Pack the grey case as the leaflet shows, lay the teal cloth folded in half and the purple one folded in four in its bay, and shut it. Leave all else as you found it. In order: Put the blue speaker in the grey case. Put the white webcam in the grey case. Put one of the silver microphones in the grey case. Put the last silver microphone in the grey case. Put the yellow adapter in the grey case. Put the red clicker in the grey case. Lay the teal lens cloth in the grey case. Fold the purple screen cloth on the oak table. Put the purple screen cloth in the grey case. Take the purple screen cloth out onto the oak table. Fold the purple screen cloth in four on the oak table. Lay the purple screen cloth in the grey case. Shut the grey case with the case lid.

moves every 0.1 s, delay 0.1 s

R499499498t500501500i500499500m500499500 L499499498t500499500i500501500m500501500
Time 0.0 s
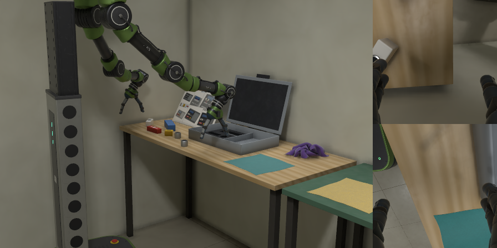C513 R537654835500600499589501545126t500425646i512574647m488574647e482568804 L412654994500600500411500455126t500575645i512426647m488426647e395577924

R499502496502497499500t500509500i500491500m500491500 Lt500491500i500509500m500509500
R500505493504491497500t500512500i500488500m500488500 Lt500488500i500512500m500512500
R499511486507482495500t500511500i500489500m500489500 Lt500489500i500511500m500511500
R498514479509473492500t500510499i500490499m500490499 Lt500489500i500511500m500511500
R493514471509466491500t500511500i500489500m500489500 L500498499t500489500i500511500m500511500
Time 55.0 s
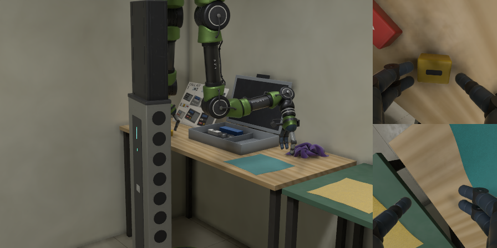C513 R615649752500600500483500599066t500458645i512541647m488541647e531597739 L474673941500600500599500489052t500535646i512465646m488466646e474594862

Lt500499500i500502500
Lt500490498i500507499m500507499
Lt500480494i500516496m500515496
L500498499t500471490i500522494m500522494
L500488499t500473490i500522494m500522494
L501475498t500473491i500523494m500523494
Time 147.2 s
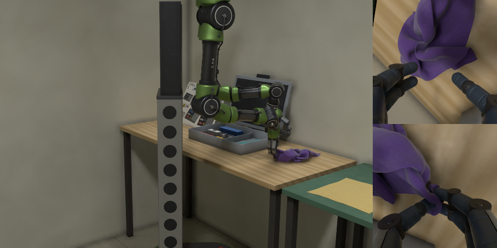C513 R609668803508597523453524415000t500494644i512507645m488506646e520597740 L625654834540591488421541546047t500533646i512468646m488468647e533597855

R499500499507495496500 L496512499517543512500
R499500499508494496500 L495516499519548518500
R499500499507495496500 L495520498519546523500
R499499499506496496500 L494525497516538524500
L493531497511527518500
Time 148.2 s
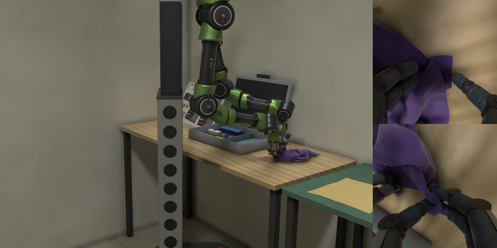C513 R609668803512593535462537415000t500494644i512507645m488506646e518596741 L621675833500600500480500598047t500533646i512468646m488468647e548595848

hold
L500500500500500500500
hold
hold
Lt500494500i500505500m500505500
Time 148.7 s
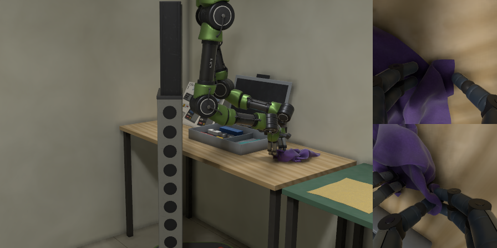C513 R609668803512593536462537415000t500494644i512507645m488506646e518596741 L621676833500600500480500598047t500533646i512468646m488468647e548595848

hold
Lm500505500
Lt500494500i500505500m500505500
Lt500494500i500504500m500505500
Lt500494500i500504500m500505500
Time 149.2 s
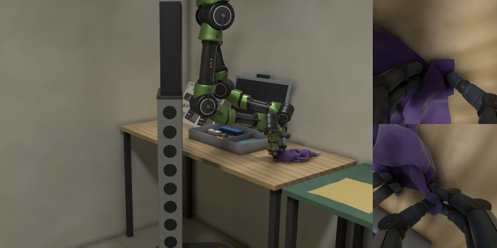C513 R609668803512593536462537415000t500494644i512507645m488506646e518596741 L621676833500600500480500598032t500524646i512475646m488475647e548595848

Lt500494500i500504500m500505500
Lt500494500i500504500m500505500
Lt500494500i500504500m500505500
Lt500494500i500504500m500505500
Lt500494500i500504500m500505500
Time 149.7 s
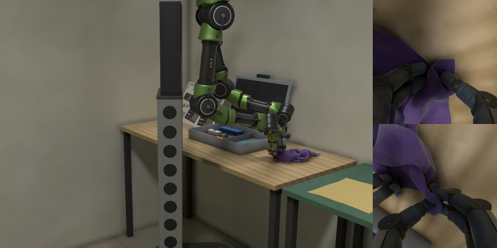C513 R609668803512593536462537415000t500494644i512507645m488506646e518596741 L621676833500600500480500598017t500515646i512480646m488482647e548595848

Lt500494500i500504500m500505500
Lt500494500i500504500m500505500
Lt500494500i500504500m500505500
Lt500494500i500504500m500505500
Lt500494499i500504500m500505500
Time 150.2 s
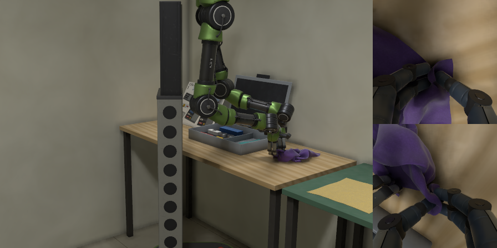C513 R609668803512593536462537415000t500494644i512507645m488506646e518596741 L621676833500600500480500598002t500507646i512486646m488489647e548595848

Lt500495500i500504501m500505500
Li500504501m500506500
Li500505500m500507499
Lt500497499i500507499m500508499
Li500507499m500505498
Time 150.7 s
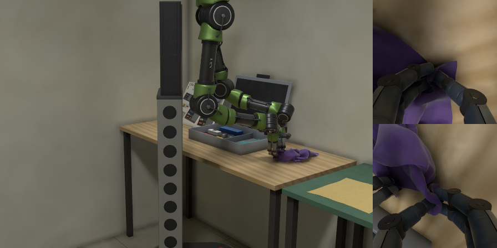C513 R609668803512593536462537415000t500494644i512507645m488506646e518596741 L621676833500600500480500598000t500505647i512491647m488491649e548595848

Li500507499m500504498
Li500507499
Lt500491496i500506497m500509496
Lt500481490i500514493m500517493
Lt500473483i500521489m500524488
Lt500470480i500523487m500526486
hold
L499496501
L500490502t500472481
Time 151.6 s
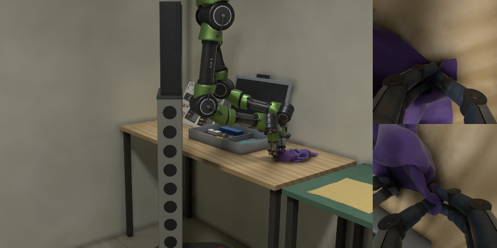C513 R609668803512593536462537415000t500494644i512507645m488506646e518596741 L621676833500600500480500598000t500504646i512495647m488492648e548595848

L502480505
L503471509
L503468511
L503470512
L503477509
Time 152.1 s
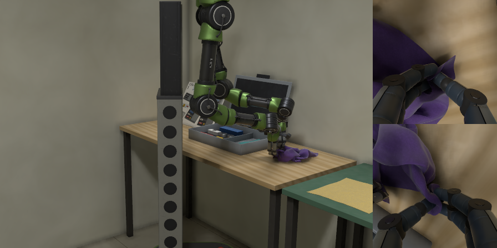C513 R609668803512593536462537415000t500494644i512507645m488506646e518596741 L622667835501600500480500598000t500504646i512495647m488492648e546596850

hold
hold
L500498501
hold
hold
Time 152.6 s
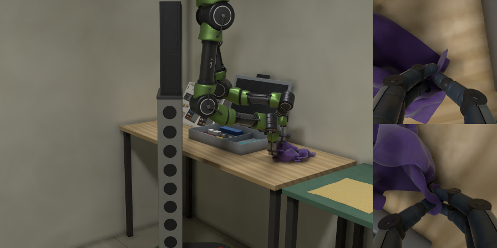C513 R609668803512593536462537415000t500494644i512507645m488506646e518596741 L623663837500600500480500598000t500503646i512495647m488492648e546596850

R497493501499499500500 L499494501498492496500
R496486501498498500500 L499488501496483491500
R494478501496497500500 L499480502491471483500
R493473501495496500500 L499476503486462477500
R492470502494496500500 L500473504481453475500
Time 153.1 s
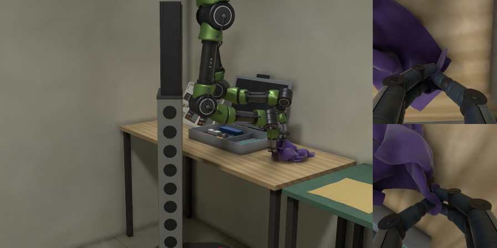C513 R608662803511594533465534413000t500494644i512507645m488506646e517596740 L623658838517598494455513588000t500503646i512495647m488492648e539597853

R491469502494495501500 L500472504477448476500
R492473501495495501500 L500475503478449482500
R493478501496496500500 L499480502480454489500
R494482501496496500500 L500484501481459493500
R495484501497497500500 L500485501481461496500
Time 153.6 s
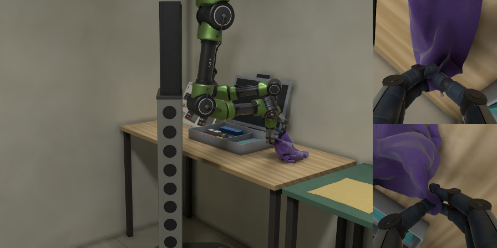C513 R605652804509596526470528409000t500494644i512507645m488506646e516596739 L624648838547588490419548534000t500503646i512495647m488492648e528597856

R494484501497496500500 L499486501481461499500
R493484501497496500500 L499485501481460502500
R492484501497496500500 L499485501481459505500
R493484501497496500500 L499485501481459506500
R493484501497496500500 L500486501482461508500
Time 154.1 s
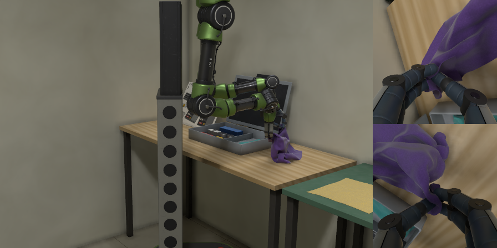C513 R603645804508597522475524406000t500494644i512507645m488506646e516596738 L624642839550587495416546471000t500503646i512495647m488492648e527597856

R493484501497495500500 L500485501483463510500
R492484501497495500500 L500485501483465512500
R492483501497495500500 L500485501484465514500
R490478502497494501500 L500481501484461518500
R487474503497492501500 L500476501485456522500
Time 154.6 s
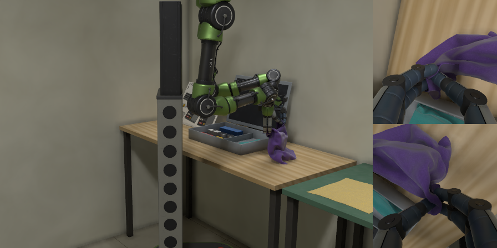C513 R600639804506598519482520404000t500494644i512507645m488506646e517596738 L625636840536593497439521424000t500503646i512495647m488492648e531597856

R483469504498488501500 L498472502488456524500
R480467504500485502500 L495470503491458523500
R476466505504482503500 L491468503495463520500
R473466506507480504500 L487468503499466516500t500473482
R470466507511477504500 L484467503500469512500
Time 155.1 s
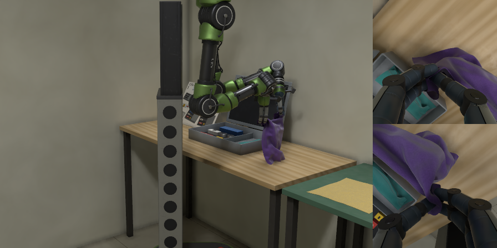C513 R592625807499598521502521402000t500494644i512507645m488506646e518596738 L622624841507600498489499401000t500503645i512495647m488492648e538597856

R467465508514475504500 L481466504501469508500
R465464508517474503500 L479466505500469504500
R464464509519473503500 L478466505500468502500
R463465509521474502500 L477466505500467501500
R464466509521475501500 L478466505500468500500
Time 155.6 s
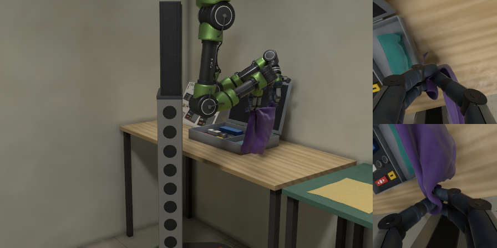C513 R577611811484590540534543416000t500495644i512507645m488506646e518596739 L614610843501600500534500406000t500503645i512495647m488492648e533597856

R469470507519478500500 L481471504500472500500
R476476506515483500500 L485476503500478500500
R485485504510489500500 L490485502500486500500
hold
hold
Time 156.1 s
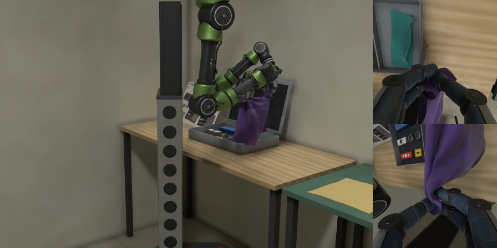C513 R568602813474581553551558436000t500495644i512507645m488506646e518596739 L609601844501600500559499419000t500502645i512495647m488492648e529597856

hold
hold
hold
hold
hold
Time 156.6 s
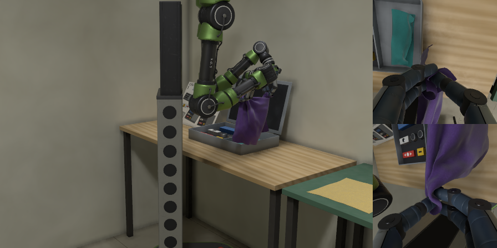C513 R568602814474581553551558437000t500495644i512507645m488506646e518596739 L609601844501600500560499420000t500502645i512495647m488492648e529597856

hold
hold
hold
hold
hold
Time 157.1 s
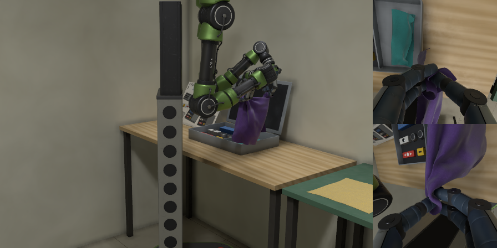C513 R568602814474581553551558437000t500495644i512507645m488506646e518596739 L609601844501600500560499420000t500502645i512495647m488492648e529597856

hold
hold
hold
hold
hold
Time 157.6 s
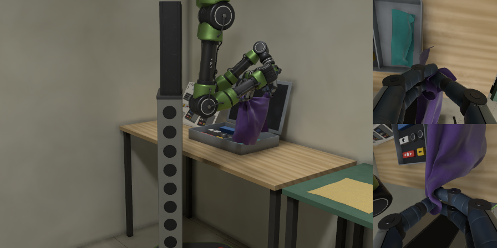C513 R568602814474581553551558437000t500495644i512507645m488506646e518596739 L609601844501600500560499420000t500502645i512495647m488492648e529597856

hold
hold
hold
hold
hold
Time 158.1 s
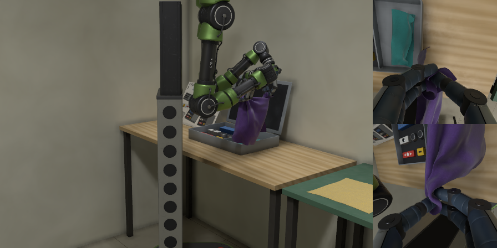C513 R568602814474581553551558437000t500495644i512507645m488506646e518596739 L609601844501600500560499420000t500502645i512495647m488492648e529597856

hold
hold
hold
hold
hold
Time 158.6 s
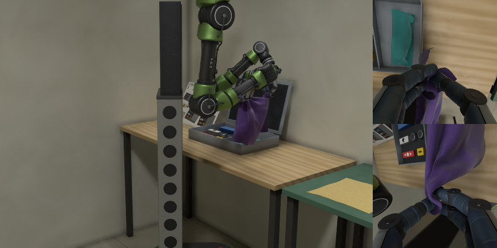C513 R568602814474581553551558437000t500495644i512507645m488506646e518596739 L609601844501600500560499420000t500502645i512495647m488492648e529597856

hold
hold
hold
hold
hold
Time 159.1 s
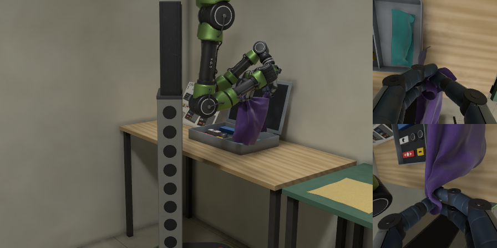C513 R568602814474581553551558437000t500495644i512507645m488506646e518596739 L609601844501600500560499420000t500502645i512495647m488492648e529597856

hold
hold
hold
hold
R498511499499501497500 L499511499
R499522498497501494500 L500522499
